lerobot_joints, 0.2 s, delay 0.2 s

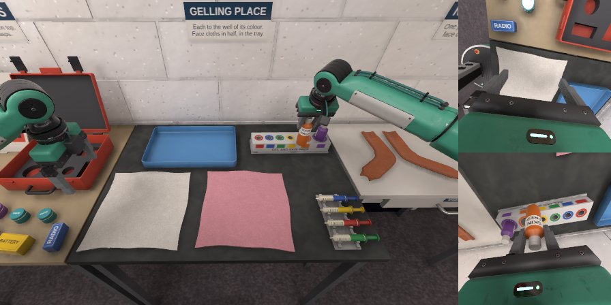R joints 83 43 -79 88 72 -83 44, 720 -267 951, 30 0 -95, -1 100 0, 37. L joints 54 67 -42 115 84 -108 -48, 495 393 966, 0 0 -100, 100 1 0, 110. Torso joints 591. Base. Head 0 44. Camera 137 0 1385, 72 0 -70, 0 -100 0
{"right_j1.pos": 82.9, "right_j2.pos": 43.0, "right_j3.pos": -79.2, "right_j4.pos": 87.7, "right_j5.pos": 72.2, "right_j6.pos": -83.0, "right_j7.pos": 43.8, "right_grip.pos": 34, "left_j1.pos": 54.0, "left_j2.pos": 67.2, "left_j3.pos": -42.3, "left_j4.pos": 115.4, "left_j5.pos": 83.7, "left_j6.pos": -107.7, "left_j7.pos": -47.7, "left_grip.pos": 100, "t1.pos": 590.6, "forward.pos": 0.0, "left.pos": 0.0, "turn_left.pos": 0.0, "pan.pos": 0.1, "tilt.pos": 44.1}

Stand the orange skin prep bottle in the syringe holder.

{"right_j1.pos": 82.7, "right_j2.pos": 39.6, "right_j3.pos": -78.4, "right_j4.pos": 75.0, "right_j5.pos": 72.4, "right_j6.pos": -80.6, "right_j7.pos": 34.6, "right_grip.pos": 29, "left_j1.pos": 54.0, "left_j2.pos": 67.2, "left_j3.pos": -42.3, "left_j4.pos": 115.5, "left_j5.pos": 83.8, "left_j6.pos": -107.7, "left_j7.pos": -47.6, "left_grip.pos": 100, "t1.pos": 590.7, "forward.pos": 0.0, "left.pos": 0.0, "turn_left.pos": 0.0, "pan.pos": 0.1, "tilt.pos": 44.0}
